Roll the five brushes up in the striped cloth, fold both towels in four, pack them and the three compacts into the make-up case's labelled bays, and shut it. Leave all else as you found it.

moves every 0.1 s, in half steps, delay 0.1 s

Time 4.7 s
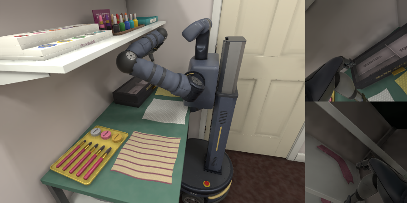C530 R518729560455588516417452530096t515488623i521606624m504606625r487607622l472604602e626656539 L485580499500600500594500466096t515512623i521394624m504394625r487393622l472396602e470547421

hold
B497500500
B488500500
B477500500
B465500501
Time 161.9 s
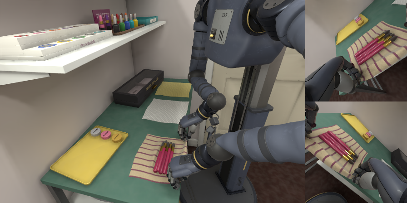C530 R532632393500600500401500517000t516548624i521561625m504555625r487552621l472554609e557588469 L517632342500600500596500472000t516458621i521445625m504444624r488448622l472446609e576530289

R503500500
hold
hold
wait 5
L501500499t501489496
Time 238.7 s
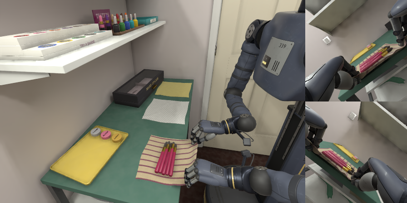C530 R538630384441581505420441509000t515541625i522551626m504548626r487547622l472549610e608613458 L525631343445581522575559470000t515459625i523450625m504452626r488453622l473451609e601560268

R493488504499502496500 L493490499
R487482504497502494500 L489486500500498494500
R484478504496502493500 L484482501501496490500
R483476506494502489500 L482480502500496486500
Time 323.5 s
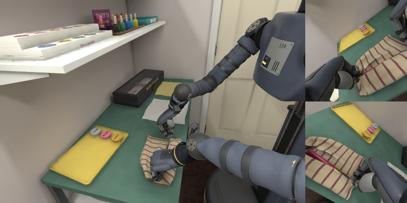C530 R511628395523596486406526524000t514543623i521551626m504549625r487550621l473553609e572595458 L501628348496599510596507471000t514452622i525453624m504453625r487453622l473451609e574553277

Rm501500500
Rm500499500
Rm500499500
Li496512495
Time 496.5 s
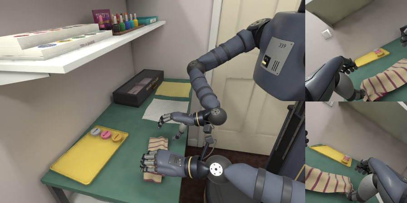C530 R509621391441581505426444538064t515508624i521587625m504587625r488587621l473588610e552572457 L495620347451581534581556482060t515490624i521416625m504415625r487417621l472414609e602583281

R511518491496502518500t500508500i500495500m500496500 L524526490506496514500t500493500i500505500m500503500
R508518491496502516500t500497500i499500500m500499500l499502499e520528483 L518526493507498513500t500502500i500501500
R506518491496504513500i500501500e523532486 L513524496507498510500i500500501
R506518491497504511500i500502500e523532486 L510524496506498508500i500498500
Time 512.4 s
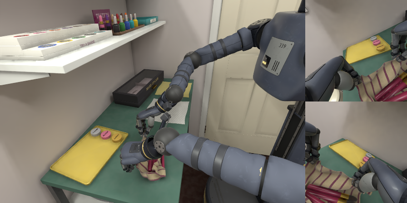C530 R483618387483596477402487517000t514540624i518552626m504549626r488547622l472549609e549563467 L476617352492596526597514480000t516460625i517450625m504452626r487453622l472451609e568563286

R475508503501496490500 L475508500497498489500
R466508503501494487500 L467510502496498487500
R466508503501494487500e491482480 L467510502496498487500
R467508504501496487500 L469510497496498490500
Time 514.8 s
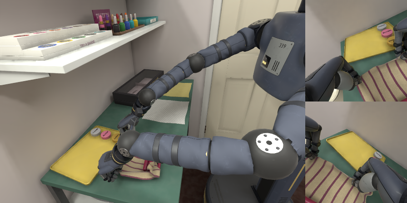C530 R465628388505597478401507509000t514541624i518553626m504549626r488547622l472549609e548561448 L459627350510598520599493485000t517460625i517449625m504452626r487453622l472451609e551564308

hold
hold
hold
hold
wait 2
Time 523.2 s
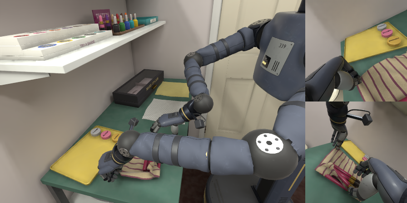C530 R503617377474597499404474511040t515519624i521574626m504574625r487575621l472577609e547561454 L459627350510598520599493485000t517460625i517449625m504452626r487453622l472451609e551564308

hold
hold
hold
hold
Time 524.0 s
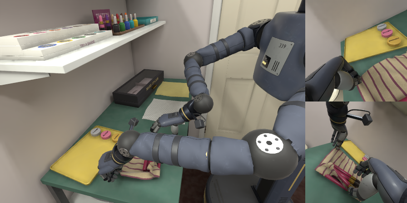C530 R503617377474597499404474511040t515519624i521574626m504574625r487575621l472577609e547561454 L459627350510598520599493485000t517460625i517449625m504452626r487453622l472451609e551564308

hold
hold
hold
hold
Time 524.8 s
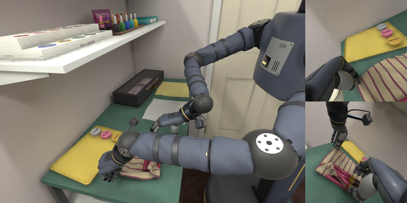C530 R503617377474597499404474511040t515519624i521574626m504574625r487575621l472577609e547561454 L459627350510598520599493485000t517460625i517449625m504452626r487453622l472451609e551564308

hold
hold
hold
hold
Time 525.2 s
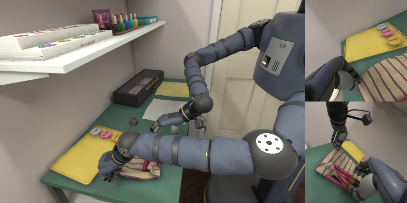C530 R503617377474597499404474511040t515519624i521574626m504574625r487575621l472577609e547561454 L459627350510598520599493485000t517460625i517449625m504452626r487453622l472451609e551564308

hold
hold
hold
hold
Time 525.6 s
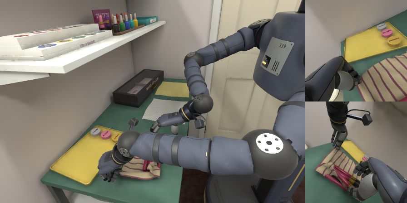C530 R503617377474597499404474511040t515519624i521574626m504574625r487575621l472577609e547561454 L459627350510598520599493485000t517460625i517449625m504452626r487453622l472451609e551564308

hold
hold
hold
hold
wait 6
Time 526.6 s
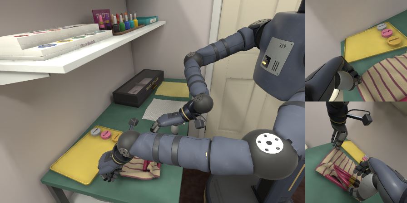C530 R503617377474597499404474511040t515519624i521574626m504574625r487575621l472577609e547561454 L459627350510598520599493485000t517460625i517449625m504452626r487453622l472451609e551564308

R496504501501508493500t500503500i500497500m500497500r500497500l500497500e507516493
R492510503501514484500t501506499i500496499m500499499e514530486
R490514504500516480500t500503500i500498500m500497500e515532484
R490516504498516482500t500506499i500496499e510520482
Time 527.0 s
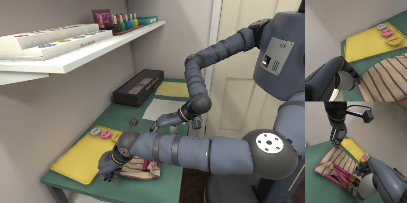C530 R502619377480598501403480515036t515521624i521572626m504573625r487573621l472575609e549564453 L459627350510598519599493485000t517460625i517449625m504452626r487453622l472451609e551564308

R489516506498518482500t500499500i500501500
R489512506500516483500
R494506503500510489500t500497501i500502500
hold
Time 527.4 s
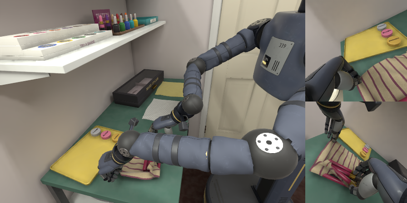C530 R500622379493600501404493527032t515524624i521571625m504571625r487572621l472574609e550567449 L459628350510598520599493485000t517460625i517449625m504452626r487453622l472451609e551564308

R500500500
hold
hold
hold
R500508503500502500500t500505500i500496500m500496500r500496500l500495500
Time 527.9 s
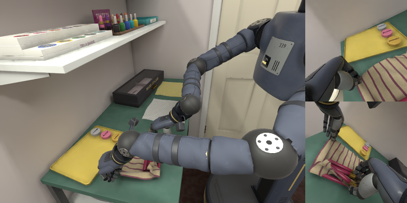C530 R500622379495600502404495529034t515522624i521571625m504571625r487572621l472574609e550567448 L459627350510598520599493485000t517460625i517449625m504452626r487453622l472451609e551564308

R499518504500504500500
R497524506500504500500r500496500
R497522506500504500500t500503499i500499500m500499500
R499520504t500508498i500497499m500498499
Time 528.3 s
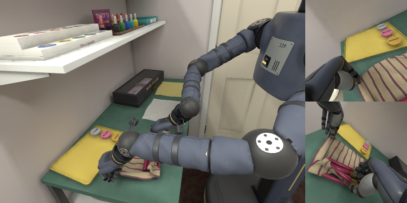C530 R500626380496600502405495532025t515527624i521568625m504567625r487568621l472569609e551569447 L459627350510598520599493485000t517460625i517449625m504452626r487453622l472451609e551564308

R499516501t500501500i500501500m500499500
R500514500t500504500i500498500m500499500
R500514500t500496501i500501501m500501501
R500514500
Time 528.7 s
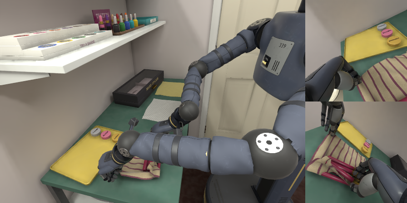C530 R499630380496600502405495532021t515531624i521566625m504566625r487567621l472569609e552570447 L459627350510598520599493485000t517460625i517449625m504452626r487453622l472451609e551564308

R501512501
R501508501
Rt500499500
hold
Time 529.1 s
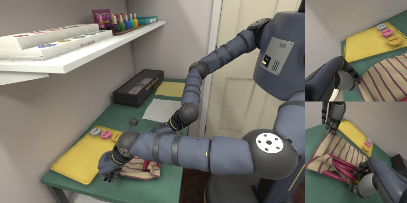C530 R500632380495600502405495532024t515528624i521567625m504567626r487567621l472569609e553571447 L459627350510598520599493485000t517460625i517449625m504452626r487453622l472451609e551564308

hold
Rt500502500i500497500m500497500r500498500l500497500
Rt500504500i500495500m500494500r500496500l500495500
Rt500504500i500495500r500496500l500495500
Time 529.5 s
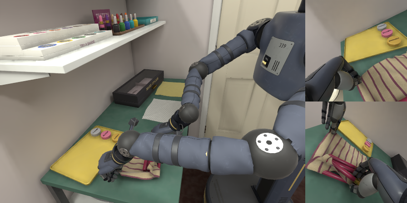C530 R500632380495600502405495532021t515529624i521565626m504565626r487566621l472567609e553571447 L459627350510598520599493485000t517460625i517449625m504452626r487453622l472451609e551564308

Rt500504500i500495500m500494500r500496500l500495500
Rt500504500i500495500m500494499r500496500l500495500
Ri500494500m500494499r500496500l500495500
Rt500499500i500494500m500494500r500496500l501495500
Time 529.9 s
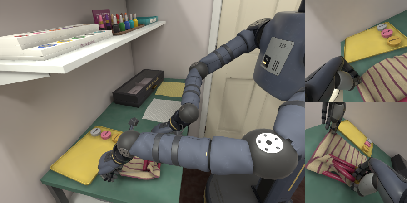C530 R499632380495600502405495532013t515532624i521560626m504559626r487561621l472561609e553571447 L459627350510598520599493485000t517460625i517449625m504452626r487453622l472451609e551564308

Rt500505499i500496499m500498499r500492500l501494500
Rt501513496i500493497m500496498r500492500l500494500
Rt502521494i499490496m501495497
hold
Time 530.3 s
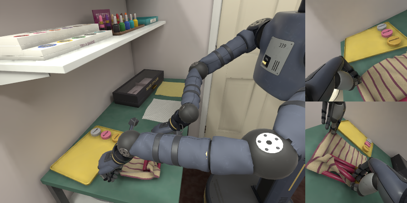C530 R499632380495600502405495532009t516533624i521558626m504556625r487554622l472554609e553571447 L459627350510598520599493485000t517460625i517449625m504452626r487453622l472451609e551564308

Rr501497499
Rt501518494
hold
Rm500494498
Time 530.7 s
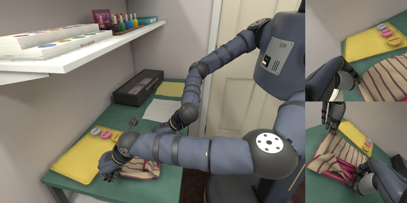C530 R500632380495600502405495532009t516534624i521559626m504557625r488553622l472553609e553571447 L459627350510598520599493485000t517460625i517449625m504452626r487453622l472451609e551564308

hold
hold
hold
hold
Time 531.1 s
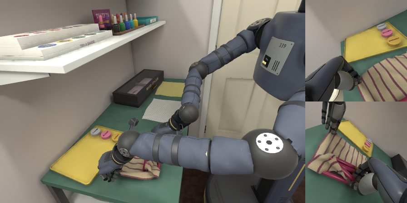C530 R500632380495600502405495532009t516534624i521559626m504556626r488553622l472553609e553571447 L459627350510598520599493485000t517460625i517449625m504452626r487453622l472451609e551564308

hold
hold
hold
hold
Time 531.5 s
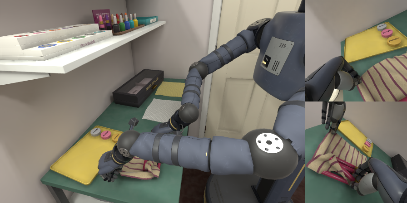C530 R500632380495600502405495532009t516534624i521559626m504556626r488553622l472553609e553571447 L459627350510598520599493485000t517460625i517449625m504452626r487453622l472451609e551564308

hold
hold
hold
hold
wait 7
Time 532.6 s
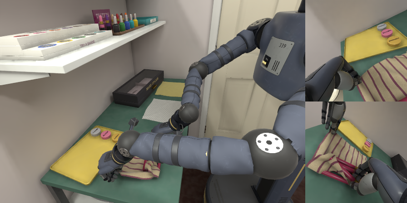C530 R500632380495600502405495532009t516534624i521559626m504556626r488553622l472553609e553571447 L459627350510598520599493485000t517460625i517449625m504452626r487453622l472451609e551564308

hold
hold
hold
hold
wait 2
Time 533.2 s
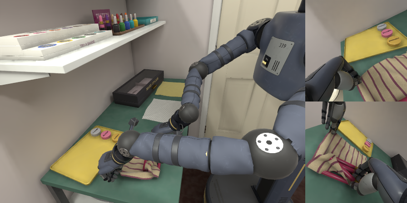C530 R500632380495600502405495532009t516534624i521559626m504556626r488553622l472553609e553571447 L459627350510598520599493485000t517460625i517449625m504452626r487453622l472451609e551564308

hold
hold
hold
hold
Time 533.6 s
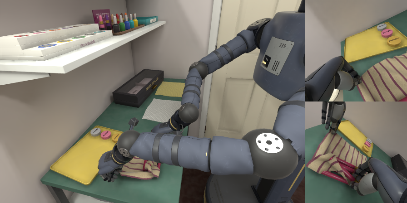C530 R500632380495600502405495532009t516534624i521559626m504556626r488553622l472553609e553571447 L459627350510598520599493485000t517460625i517449625m504452626r487453622l472451609e551564308

hold
R503498506
R504498513
R504498516
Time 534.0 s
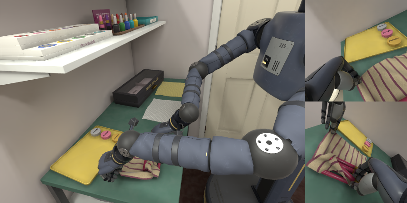C530 R500631381495600502405495532009t516534624i521559626m504556626r488553622l472553609e553571447 L459627350510598520599493485000t517460625i517449625m504452626r487453622l472451609e551564308

R506498514
R506498514
R504496513
R504496513
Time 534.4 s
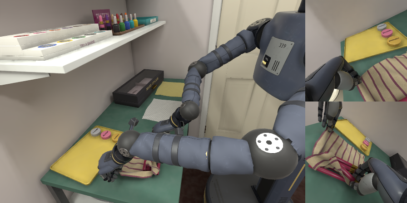C530 R501631384495600502405495532009t516534624i521559626m504556626r488553622l472553609e553572451 L459627350510598520599493485000t517460625i517449625m504452626r487453622l472451609e551564308

R504498516
R506498517
R506498514e496494516
R503498508
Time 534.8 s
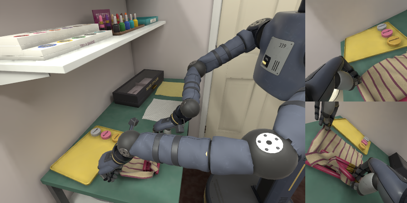C530 R502630387495600502405495532009t516534624i521559626m504556626r488553622l472553609e553572454 L459627350510598520599493485000t517460625i517449625m504452626r487453622l472451609e551564308

hold
hold
hold
hold
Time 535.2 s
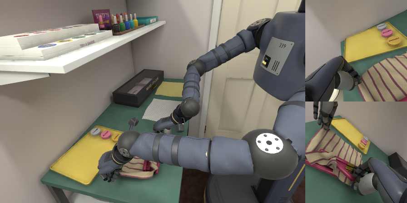C530 R502630387495600502405495532009t516534624i521559626m504556626r488553622l472553609e552571456 L459627350510598520599493485000t517460625i517449625m504452626r487453622l472451609e551564308

hold
hold
hold
hold
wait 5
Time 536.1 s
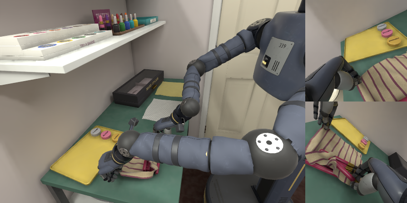C530 R502630387495600502405495532009t516534624i521559626m504556626r488553622l472553609e552571455 L459627350510598520599493485000t517460625i517449625m504452626r487453622l472451609e551564308

hold
hold
hold
hold
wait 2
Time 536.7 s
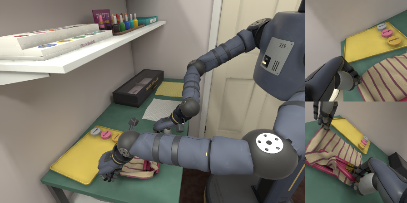C530 R502630387495600502405495532009t516534624i521559626m504556626r488553622l472553609e552571455 L459627350510598520599493485000t517460625i517449625m504452626r487453622l472451609e551564308

hold
hold
hold
hold
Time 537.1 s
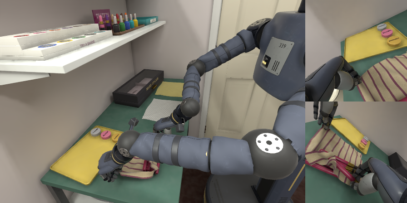C530 R502630387495600502405495532009t516534624i521559626m504556626r488553622l472553609e552571455 L459627350510598520599493485000t517460625i517449625m504452626r487453622l472451609e551564308

hold
hold
hold
hold
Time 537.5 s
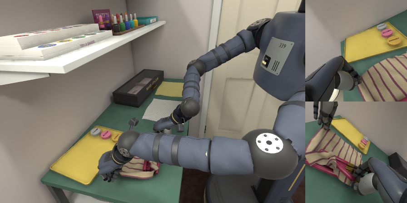C530 R502630387495600502405495532009t516534624i521559626m504556626r488553622l472553609e552571455 L459627350510598520599493485000t517460625i517449625m504452626r487453622l472451609e551564308

hold
hold
hold
hold
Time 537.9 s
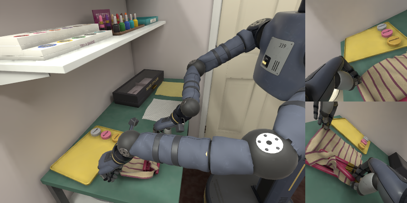C530 R502630387495600502405495532009t516534624i521559626m504556626r488553622l472553609e552571455 L459627350510598520599493485000t517460625i517449625m504452626r487453622l472451609e551564308

hold
hold
hold
hold
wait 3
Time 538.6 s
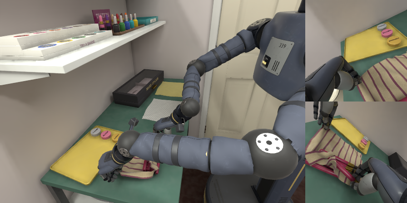C530 R502630387495600502405495532009t516534624i521559626m504556626r488553622l472553609e552571455 L459627350510598520599493485000t517460625i517449625m504452626r487453622l472451609e551564308

hold
hold
hold
hold
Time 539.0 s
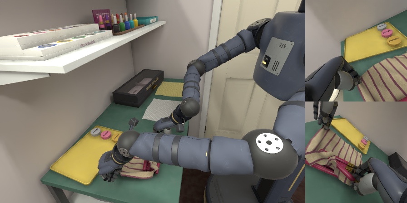C530 R502630387495600502405495532009t516534624i521559626m504556626r488553622l472553609e552571455 L459627350510598520599493485000t517460625i517449625m504452626r487453622l472451609e551564308

hold
hold
hold
hold
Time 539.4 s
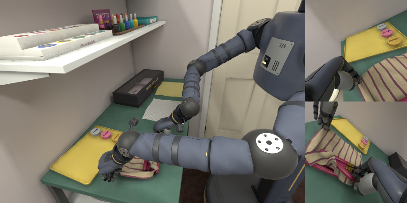C530 R502630387495600502405495532009t516534624i521559626m504556626r488553622l472553609e552571455 L459627350510598520599493485000t517460625i517449625m504452626r487453622l472451609e551564308

hold
hold
hold
hold
hold
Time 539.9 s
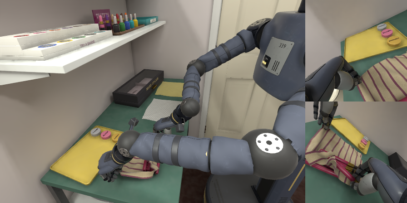C530 R502630387495600502405495532009t516534624i521559626m504556626r488553622l472553609e552571455 L459627350510598520599493485000t517460625i517449625m504452626r487453622l472451609e551564308

hold
hold
hold
hold
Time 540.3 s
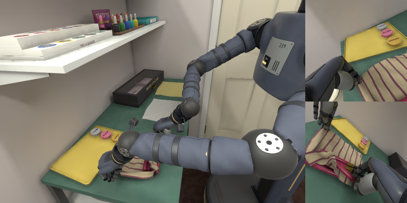C530 R502630387495600502405495532009t516534624i521559626m504556626r488553622l472553609e552571455 L459627350510598520599493485000t517460625i517449625m504452626r487453622l472451609e551564308

hold
hold
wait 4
R504494496
R508486491500496500500
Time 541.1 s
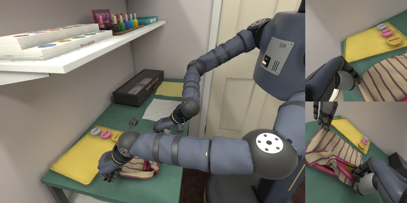C530 R502630387495600502405495532009t516534624i521559626m504556626r488553622l472553609e552571455 L459627350510598520599493485000t517460625i517449625m504452626r487453622l472451609e551564308

R511482489
R510484490500496500500
R508484489500494500500
R508486489500494500500
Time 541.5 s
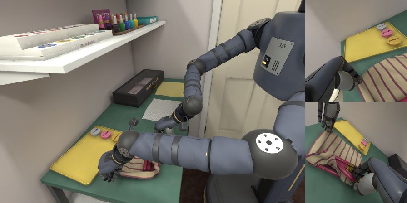C530 R504627385495600502405495530009t516534624i521559626m504556626r488553622l472553609e552570455 L459627350510598520599493485000t517460625i517449625m504452626r487453622l472451609e551564308

R514492489500496500500
R518498487500496500500
R518502487500496500500
R518502487500494500500
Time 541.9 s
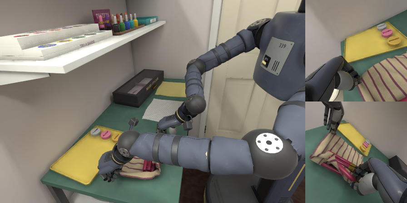C530 R507626382495600501403495526009t516534624i521559626m504556626r488553622l472553609e552570454 L459627350510598520599493485000t517460625i517449625m504452626r487453622l472451609e551564308

R518502487
R518502487500496500500
R518506490500496500500
R517510491
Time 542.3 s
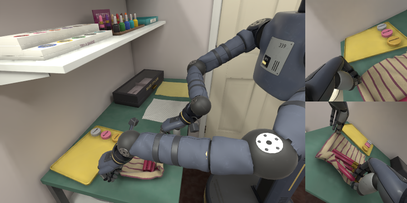C530 R511626380495600501403495522008t517534624i521559626m504556626r488553622l472553609e552571453 L459627350510598520599493485000t517460625i517449625m504452626r487453622l472451609e551564308

R514512491
R514512491500498500500
R514512491
R513510493
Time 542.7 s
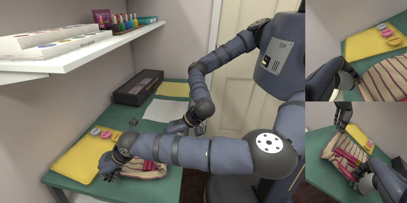C530 R514629378495600501402495521008t517534624i521559626m504556626r488552622l472553609e553573452 L459627350510598520599493485000t517460625i517449625m504452626r487453622l472451609e551564308

R507506496t499518494i500487496l500499500
hold
hold
hold
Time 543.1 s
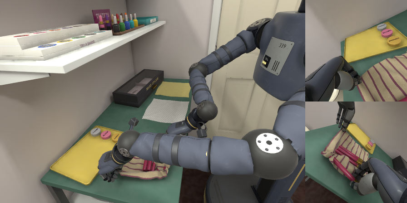C530 R515630377495600501402495521008t517534624i521559626m504556626r488552622l472553609e554574451 L459627350510598520599493485000t517460625i517449625m504452626r487453622l472451609e551564308

hold
hold
hold
hold
hold
